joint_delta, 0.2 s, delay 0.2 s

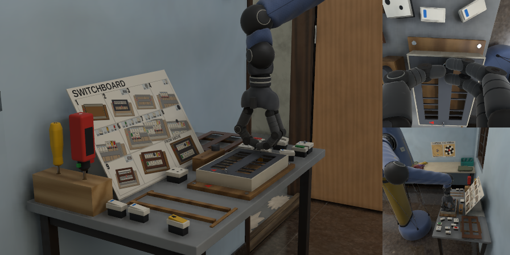R joints 76 55 -106 106 -65 -15 -36, 638 -363 61, 0 0 -100, -100 9 0, 0, tips 0 -12 158, 15 8 160, -15 8 159. Torso joints 814. Camera 136 995 467, 46 -86 -23, -88 -47 -2

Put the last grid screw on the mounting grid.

R496498500497504498498501t500501499i500498499m500501500
